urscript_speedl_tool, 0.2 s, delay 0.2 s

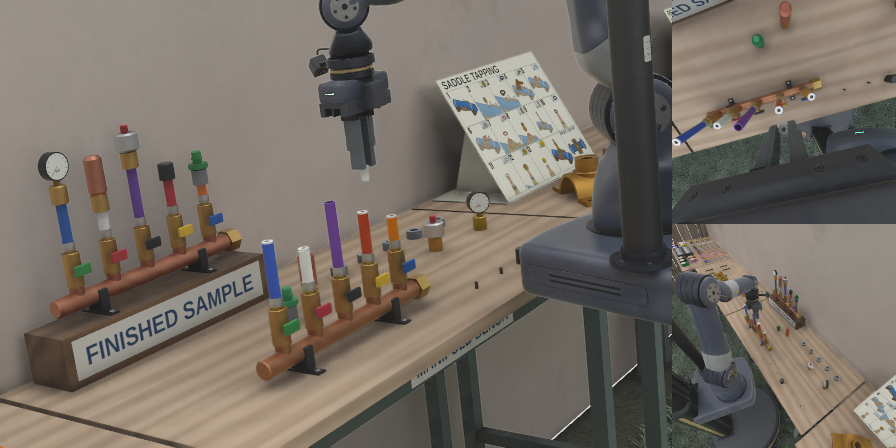R 1 302 1595, 0 100 1, 62 -1 79, 14. Base. Camera 562, -3 24 97, 99 13 0

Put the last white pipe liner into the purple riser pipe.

speedl(in_tool([0.018, -0.134, 0.031, 0.00, 0.00, 0.00]), a=5)
rq_move(234)
set_base([0.000, 0.000, 0.00])
